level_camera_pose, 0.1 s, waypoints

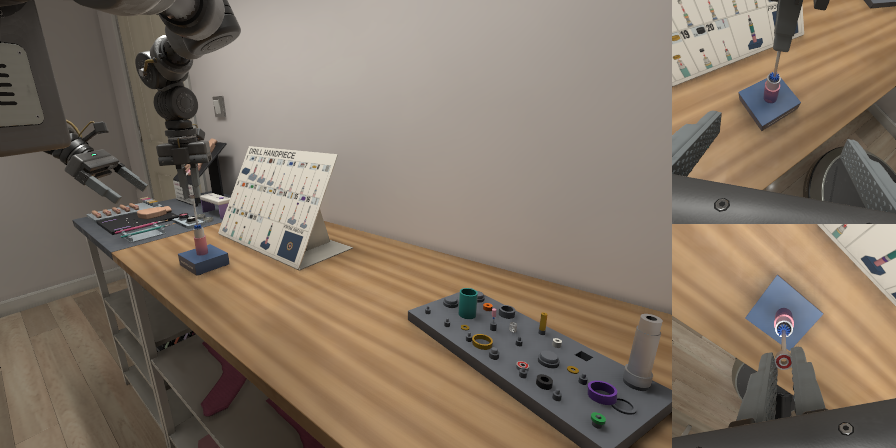R -364 195 901, 0 100 0, 99 0 11, 15. L -507 180 883, 74 68 -1, -2 0 -100, 110. Camera 390, -2 31 95, 100 5 0
R409549475500600500599500511015 L373545471574568499498500400110

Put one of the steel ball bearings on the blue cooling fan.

R409551475500600500599500511000 L373545471573568499499500400110
